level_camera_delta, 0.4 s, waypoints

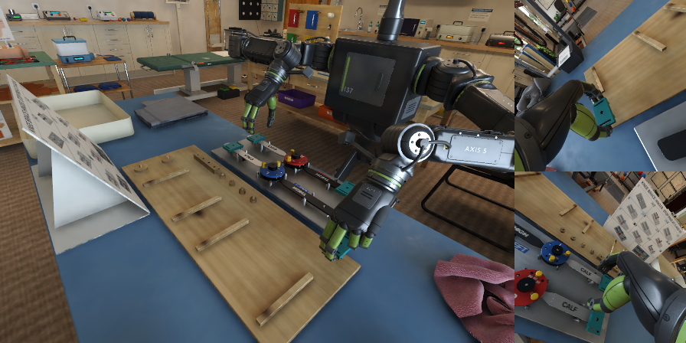R 22 317 742, -2 100 0, -75 -1 -66, 63, tips 15 8 124, 24 86 126, 6 86 126, -10 40 66, -21 39 59. L 179 385 344, 0 100 0, 75 0 66, 53, tips 15 -12 124, 24 -80 125, 6 -80 125, -10 -41 57, -22 -41 52. Base. Camera 440, 2 55 84, 100 -4 0

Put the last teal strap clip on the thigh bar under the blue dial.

R500500500500500500501t500500500i500500500m500500500r500500499l500500500 L501488584500501499486t502483498i499508499m500509498r500498499l500499499 B500500500
